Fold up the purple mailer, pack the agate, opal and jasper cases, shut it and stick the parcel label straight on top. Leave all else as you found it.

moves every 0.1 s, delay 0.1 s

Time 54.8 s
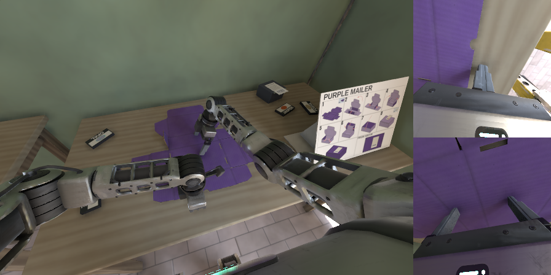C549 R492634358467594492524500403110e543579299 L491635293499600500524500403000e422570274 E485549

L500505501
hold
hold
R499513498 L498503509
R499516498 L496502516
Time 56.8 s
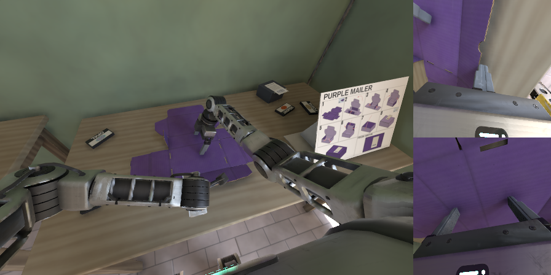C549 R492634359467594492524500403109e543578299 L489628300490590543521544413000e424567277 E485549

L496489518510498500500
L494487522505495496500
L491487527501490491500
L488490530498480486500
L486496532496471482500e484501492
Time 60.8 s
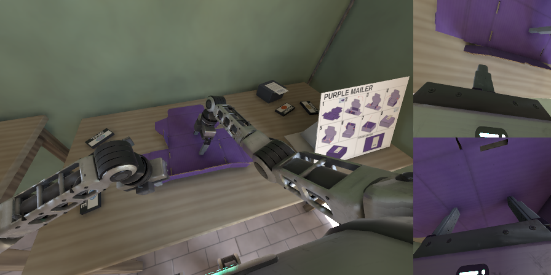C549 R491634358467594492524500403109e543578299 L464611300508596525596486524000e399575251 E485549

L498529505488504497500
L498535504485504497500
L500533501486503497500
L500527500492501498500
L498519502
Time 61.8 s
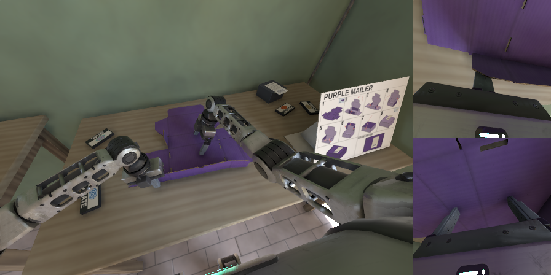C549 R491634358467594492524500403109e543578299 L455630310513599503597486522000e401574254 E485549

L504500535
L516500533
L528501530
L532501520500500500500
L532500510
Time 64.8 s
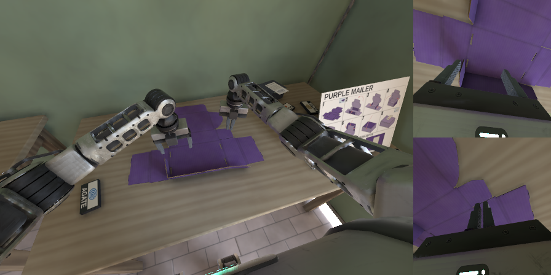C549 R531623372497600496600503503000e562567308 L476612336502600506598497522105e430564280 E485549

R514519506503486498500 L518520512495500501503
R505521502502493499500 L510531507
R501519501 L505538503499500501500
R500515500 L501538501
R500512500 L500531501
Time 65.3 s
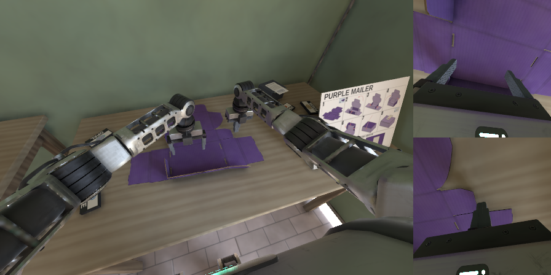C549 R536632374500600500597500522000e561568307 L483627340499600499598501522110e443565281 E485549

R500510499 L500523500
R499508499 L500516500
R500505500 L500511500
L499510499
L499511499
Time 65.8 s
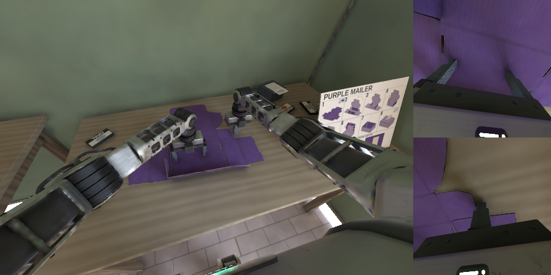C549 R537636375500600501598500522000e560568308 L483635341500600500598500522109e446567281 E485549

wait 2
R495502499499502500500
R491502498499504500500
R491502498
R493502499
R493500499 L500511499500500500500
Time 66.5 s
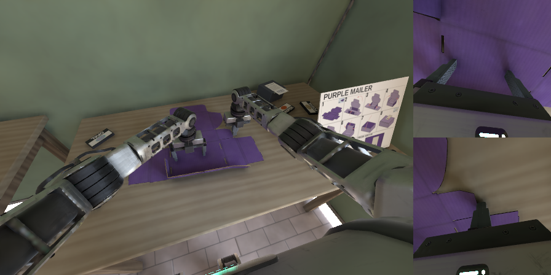C549 R535636374501600501598499518000e559568307 L483635341500600500598500522109e446567281 E485549

R493499499
R493497499
R493495499
R492493499
R491491499
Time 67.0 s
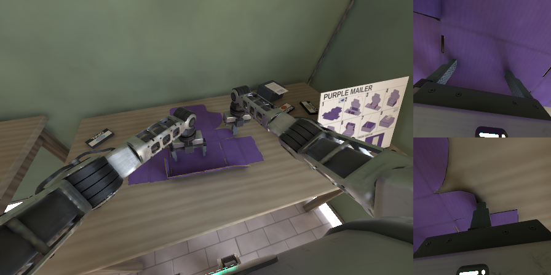C549 R535633374502600501598498518000e559568307 L483635341500600500598500522109e445567281 E485549

R490489499501500502500e508500499
R489487499503500503500 Le501499500
R487486498504500505500
R484486498505500508500
R479488498505500510500
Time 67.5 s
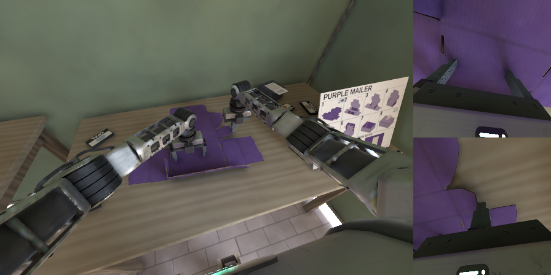C549 R532626374497600507598501518000e566570306 L483635341500600500598500522109e445566281 E485549

R474490497505500512500
R468495496505500513500
R468498496505501513500
R470499497504501513500 L499511499
R472504497501501513500
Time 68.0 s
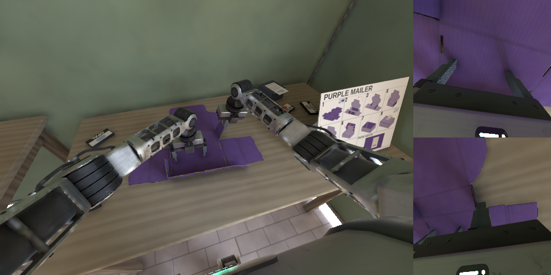C549 R519622371478596516596519518000e568575301 L483635341500600500598500522110e445566281 E485549

R473510497499501512500
R475515497499501511500
R480519498499500511500
R485520498498500510500
R490517499497499508500
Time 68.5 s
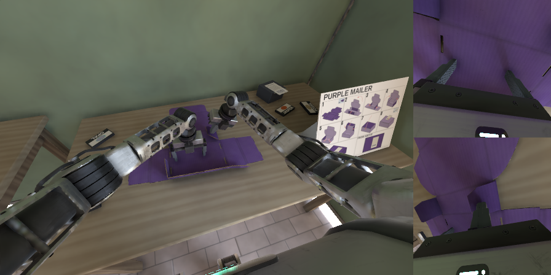C549 R506628370458589516590540517000e563580297 L483635341500600500598500522110e445566281 E485549

R493512500496499506500
R496507501
R499501501499499501500
R502488501
R506473502500500500510
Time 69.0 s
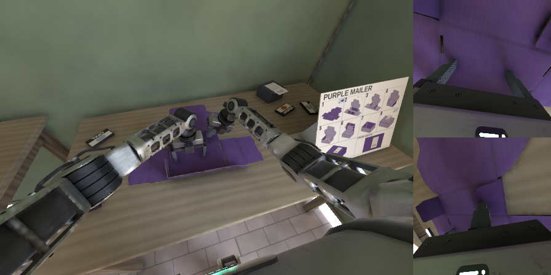C549 R503631369451586512587547517000e562580298 L483635341500600500598500522110e445566281 E485549

R509463504500500498506
R510462505498500494510
R512472508497499487500
R514484510495498480514
R515495512494497475500
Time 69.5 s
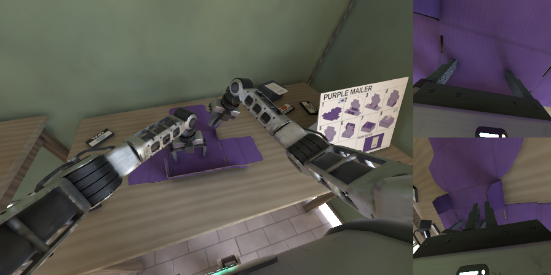C549 R509614371463593509592535517025e562571305 L483635341500600500598500522110e445566281 E485549

R515501513494497473505
R512502511496498478500
R508501507497499486500
R504502504498500493500
R501502502500500498500
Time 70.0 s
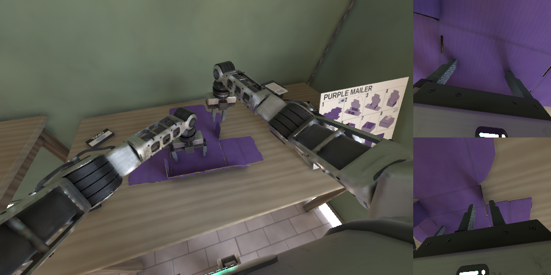C549 R515613376499600500598501518032e549559313 L483635341500600500598500522110e445566281 E485549

hold
hold
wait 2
R500502502
R499503503
hold
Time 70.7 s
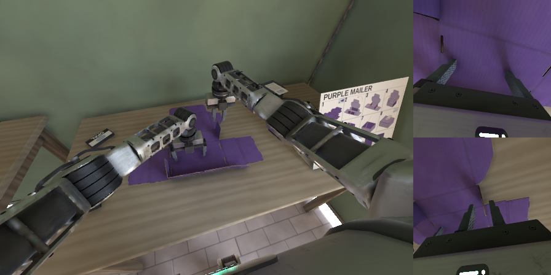C549 R515613376500600501598500518032e549559313 L483635341500600500598500522110e445566281 E485549

hold
hold
R500515502499499500500
R500529503499499500496
R500532502
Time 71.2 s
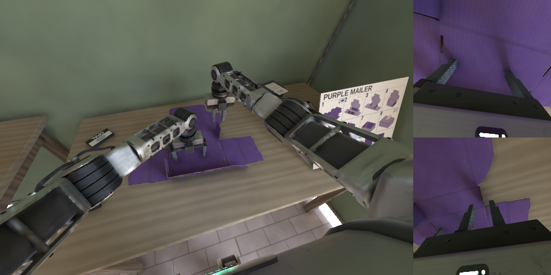C549 R515618377500600500598500519032e546559313 L483635341500600500598500522110e445566281 E485549

R499525502500500500496
R500514502
R500505502
hold
R500502501500500500496
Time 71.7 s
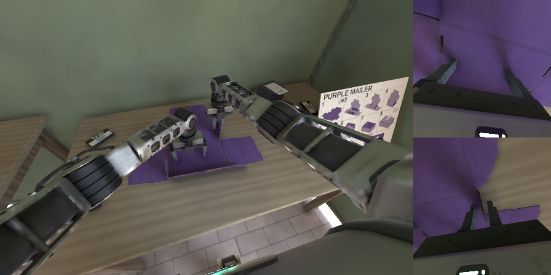C549 R515626377500600500598500519024e543559312 L483635341500600500598500522110e445566281 E485549

R500501501
R500501501500500500496
hold
R500502501500500500496
hold
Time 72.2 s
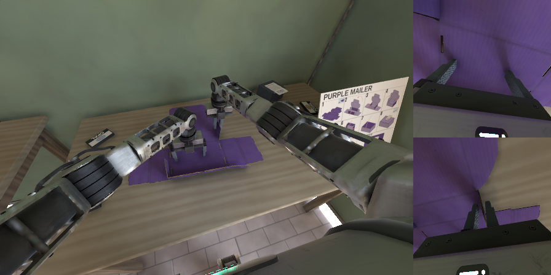C549 R515626377500600500598500519012e543560312 L483635341500600500598500522110e445566281 E485549

R500501501500500500497
R500501501
R501502501499500500497
hold
hold
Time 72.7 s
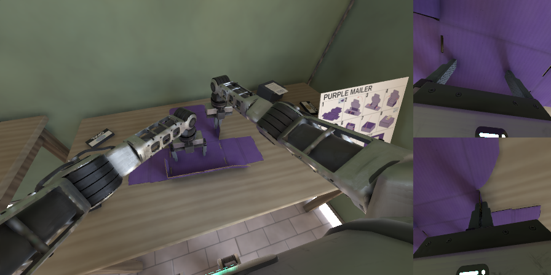C549 R514626377499600500598501520003e543559312 L483635341500600500598500522110e446566281 E485549

R502502502500500499497
R502502501
R502499499501500499500
R503496496502500499506
R503493491502500500500
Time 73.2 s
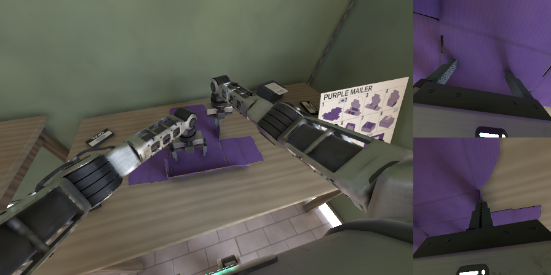C549 R514625376499600503598500519002e547563310 L484635340500600500598500521110e445566281 E485549

R503490486502499500500
R503491483503499500500
R502492480503499500500e528514490
R502495477503499501500
R501498475503499501500
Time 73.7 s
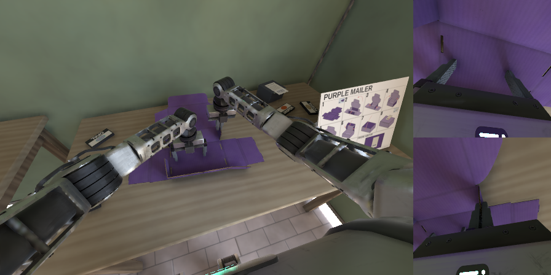C549 R516621369498599512598499518003e562571305 L484635340500600500598500520110e445566281 E485549

R501502474502498501500
R501506475502498501500
R501509477502498501500
R501512478501498501500
R500513482500498501500
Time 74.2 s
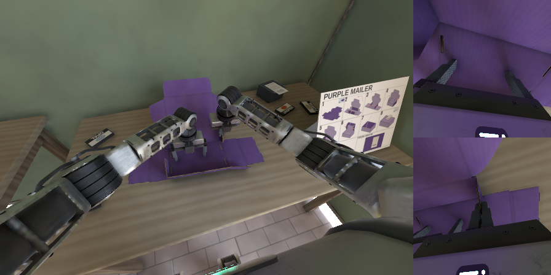C549 R518621359497597522598499518003e572578297 L484635340500600500598500520110e445566281 E485549

R500514485499498501500
R499518489
R499522491498498500500
R498526493
R498528496
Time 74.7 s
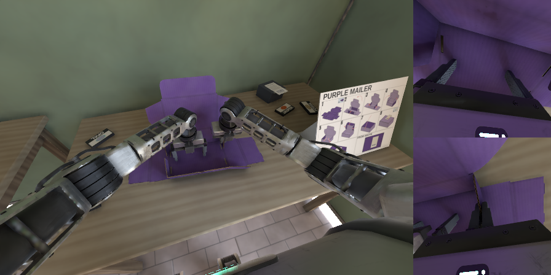C549 R519626353496597525598500518003e575581293 L484635341500600501598500520110e445566282 E485549

R498528497
R498527497
R498521499
hold
hold
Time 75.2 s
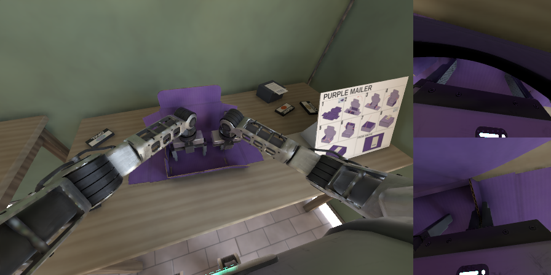C549 R519633352495597525598500519003e575582291 L483635341500600501598500521109e446566282 E485549

L495497499499500500484
R498509501499499500500 L491482498499501500460
L489465500502501500473
L487458499504501500480
L481465496510501502500
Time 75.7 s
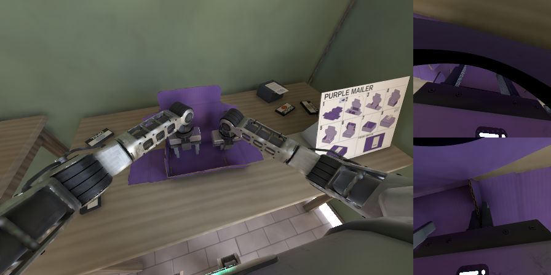C549 R519633352495597525598500519002e575582291 L480624340500600502598500520054e435565281 E485549

L475475493517501504487
L472486490523501505500
L471496490526500505496
L474508491522500504500e463509471
L479519492516500503500
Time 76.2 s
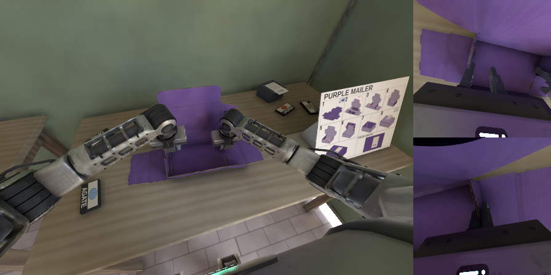C549 R519633352495597525598500519002e576582291 L466615335493592539598500519032e411569269 E485549

L488527496509500502500
L496530499
L500526501
L501521502499501500492
L499516509
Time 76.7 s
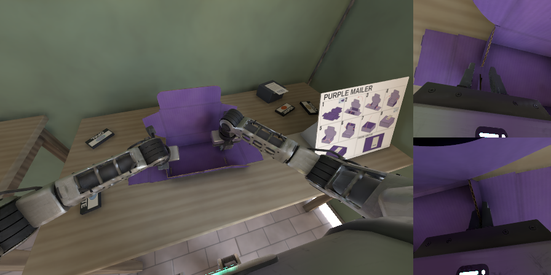C549 R519634352495597525598500519002e575582291 L461629334491587549598500519032e410575263 E485549

L498513517500500500487
L498514519
L498516517
L499513509
L501508502
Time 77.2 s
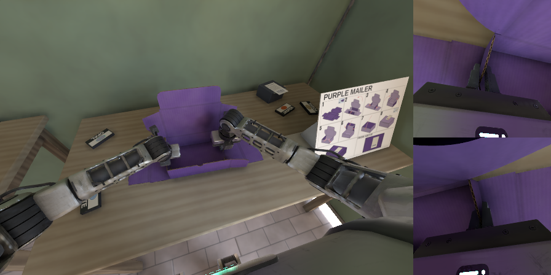C549 R519634352495597525598500519002e575582291 L460634342491587549598500518013e414575266 E485549

L501506500
hold
R499509499499500500490 L501506500501500500487
hold
L501507499
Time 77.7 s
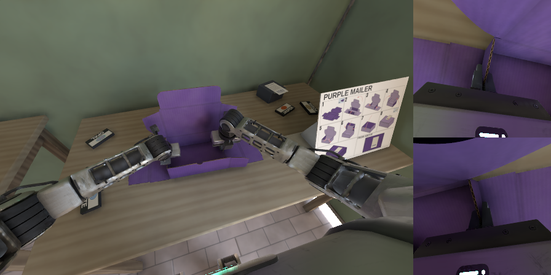C549 R519634352495597525598500519002e575582291 L460634343491587549598500518002e415575266 E485549

hold
R500509499499500500523
hold
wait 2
R500505499
R500493499
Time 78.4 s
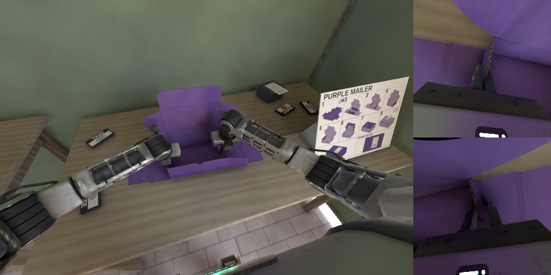C549 R519634351495597525598500519024e575583290 L460634342491587549598500518002e415575266 E485549

R500479499
R499463501
R500456500499500500497
R503459495
R508467487499499501500
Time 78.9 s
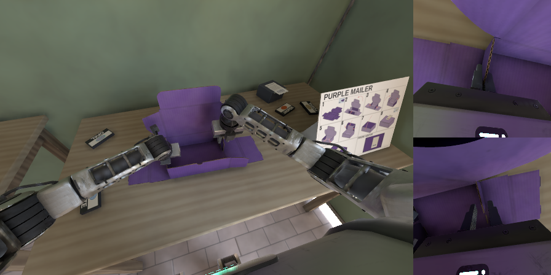C549 R519616350495597524598500519025e577579294 L460634342491587549598500518002e415575266 E485549

R513480475499499503490
R518491466498500504484e532499481
R521499460498500505500e538498474
R523502457498500505491
R523503456497500505500
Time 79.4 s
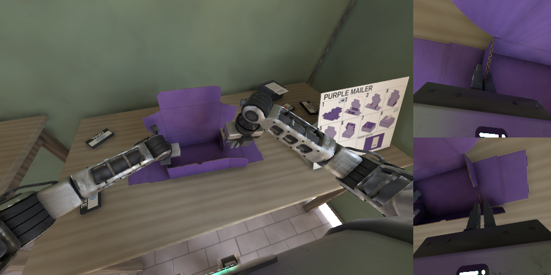C549 R529610331487597522598508520000e595577283 L460634342491587549598500518002e414575266 E485549

R521505459496500505500
R513517475492499502500
R505529492488498499500
R500535500485498497500
R499534501486498497500
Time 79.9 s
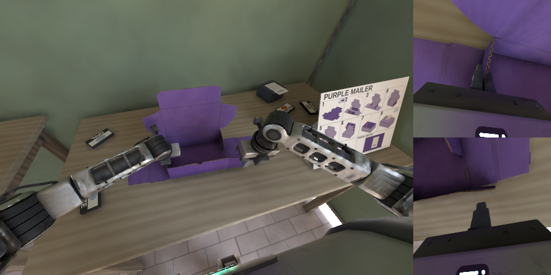C549 R535621319485599505597514520000e601576275 L460634342491587549598500518002e414575266 E485549

R500527501492499498500
R501519503497500499500
R504511515
R506504529
R502500533
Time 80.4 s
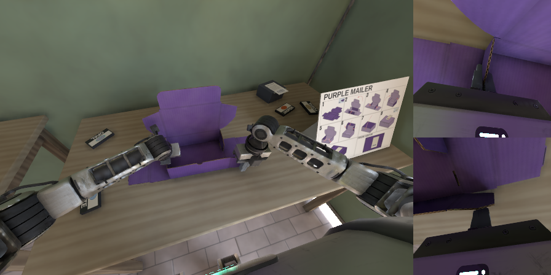C549 R536630326487599497597514519000e596579278 L460634342491587549598500519002e414575266 E485549

R495500531
R486500528
R478500525
R471500518
R467500510
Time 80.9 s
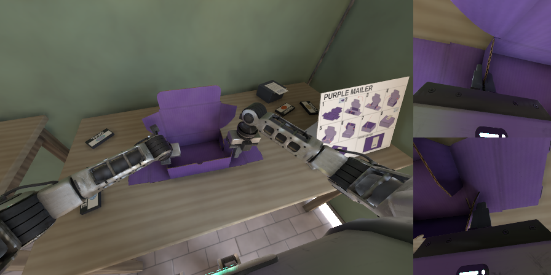C549 R528630339487599497597514519000e584580288 L460634342491587549598500519002e415575266 E485549

R468500500
R470501492
R473501484
R477500477
R485501474
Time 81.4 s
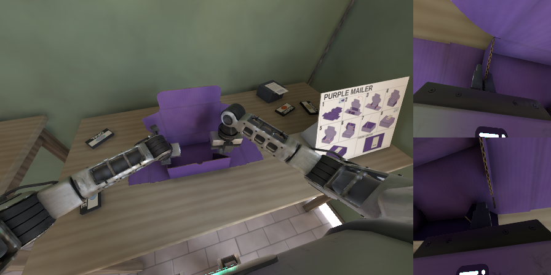C549 R511629332487599497597514519000e574584290 L460634342491587549598500519002e415575266 E485549

R493501477
R498501486
R500501497
R503501513
R508501526
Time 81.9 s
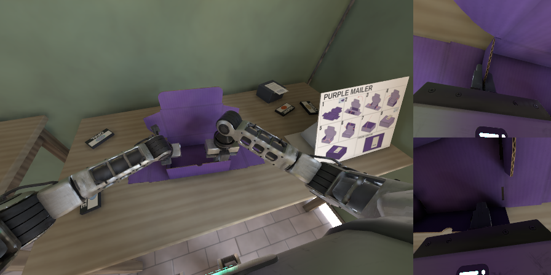C549 R511630330487599497597514519000e575585288 L461634342492587549599500517002e414575266 E485549

R518500530
R527500526
R532500516
R532497507501500500500
R526486500503500501500
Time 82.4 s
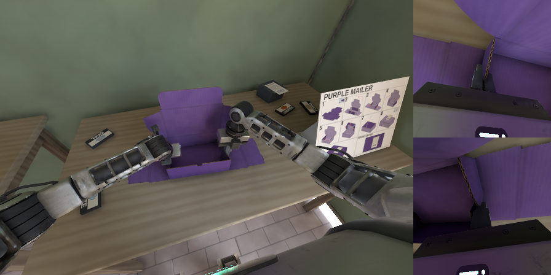C549 R525629340486599498597514519000e581581289 L461634342492587549598499517002e414575266 E485549

R517473497507501501500
R507460499513502502500
R503456502517502503500
R512471508510502501500
R525491515499501497500
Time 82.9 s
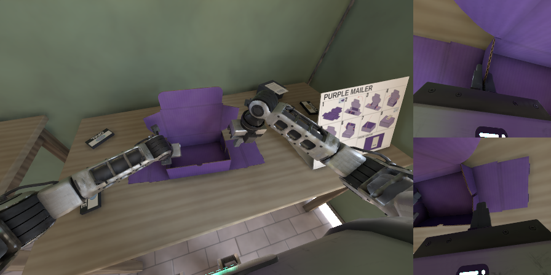C549 R531611340484597518597513519000e593576285 L461634342492587549598499518002e415575266 E485549

R537499523494499494500 L497507500500499501500
R545499526492499493500 Le500499501
R548500527492500493500
R546503527492500493500
R538513522494499493500
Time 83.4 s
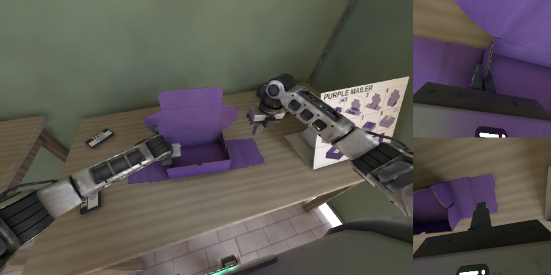C549 R555611353495600505598504519000e595568291 L461634342491587549598500518002e414574266 E485549

R528525516496499495500
R515540509497500497500
R506547504
R501539501
R500526500
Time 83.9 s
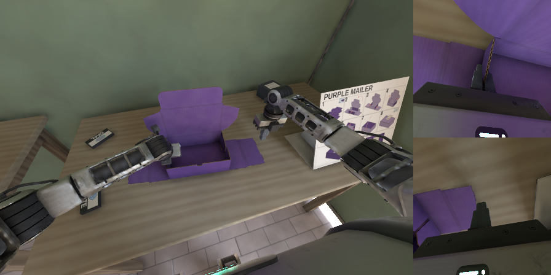C549 R563629358500600499598500519000e591571292 L461634342491587549598500518002e414574266 E485549

R499517501
R500513501
R500510500
R499508500
R499505500
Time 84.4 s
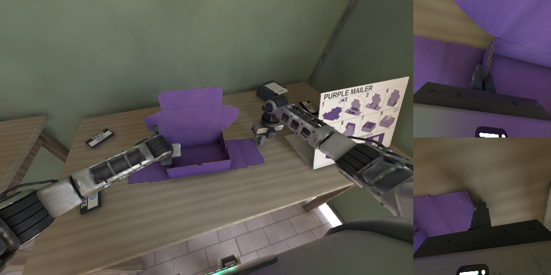C549 R563636358500600500598500519000e590573292 L461634342491587549598500518002e414574267 E485549

R499504501
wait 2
R493503500500502500500
R488503499500504500500
R487503499
R491503499
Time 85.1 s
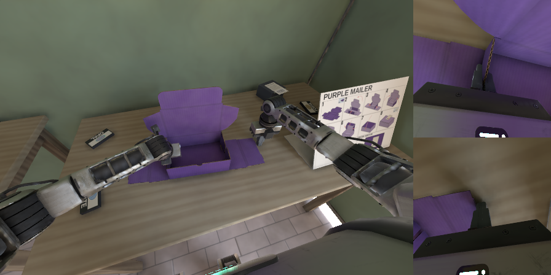C549 R561636358501600500599499516000e589574292 L461634342491587549598500518002e414574267 E485549

R493502500
R493500500
R493498500
R494495499
R494491499
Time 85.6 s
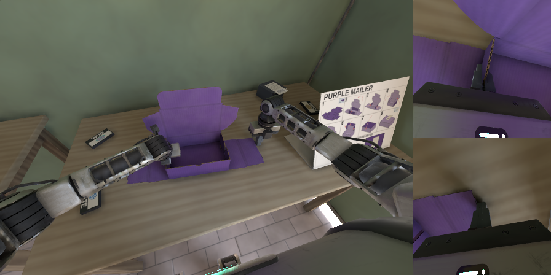C549 R561635358501600500599499516000e589574292 L460634342491587549598500518002e414574266 E485549

R493489499499500503500
R492487499499500506500
R490485499498499509500
R487485499498499512500
R484485498498500514500
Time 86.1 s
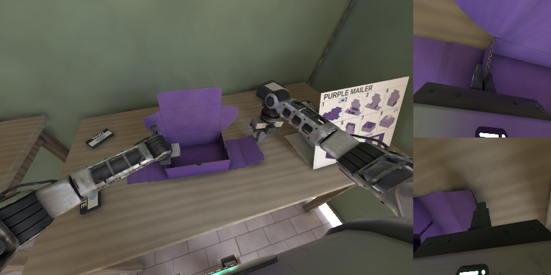C549 R558627357491600499598509515000e591572292 L460634342491587549598500518002e414574266 E485549

R482487497497500514500
R480490497497499513500
R473496496497499514500
R469502495497499514513e496505498
R475501495497499512500e497504498
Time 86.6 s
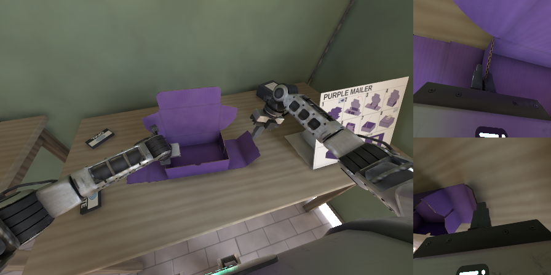C549 R549622356468594495593533515002e591573291 L460634343490587549598500519002e414574267 E485549

R487493498498500509539
R488484499499500508500
R482485498499500508524
R475488497499500508500
R470493496499500509507 L502508499
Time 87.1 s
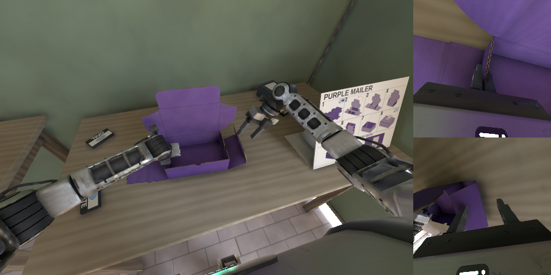C549 R539616354454588493587547514064e589574291 L460634342490587549598500519002e414574266 E485549

R463498495498500508500
R457501494498500507489
R462503495499500504500
R472505496500500500491
R478506497501500494500
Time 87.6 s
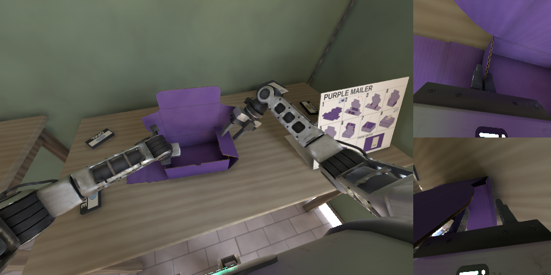C549 R521615352445583492582556512051e582578292 L459634342490587549598500520002e414574266 E485549

R477510493501499488500
R479514490501497483500
R491513495504498480496
R500513497508501481500
R503514498512503483493
